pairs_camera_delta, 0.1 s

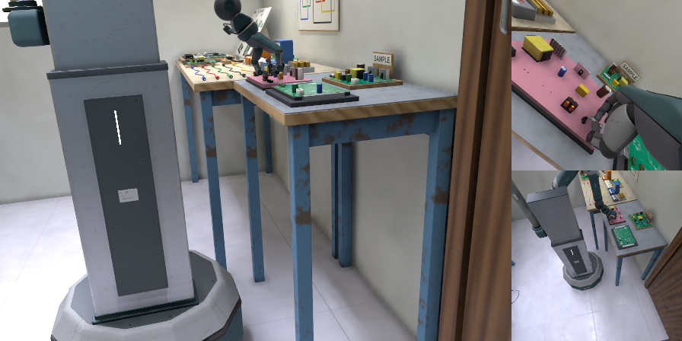R 42 -278 1355, 6 95 31, 98 -12 18, 0, tips 18 37 106, 19 54 107, 6 44 68. Base. Camera 993, -6 -95 -31

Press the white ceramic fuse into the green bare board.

position x=-1 y=-21 z=-7 thumb thumb_x=+0 thumb_y=+3 thumb_z=-1 index index_x=+0 index_y=-2 index_z=-1 middle middle_x=+0 middle_y=+0 middle_z=-3 | base forward=+0 left=+0 turn_left=+0.0
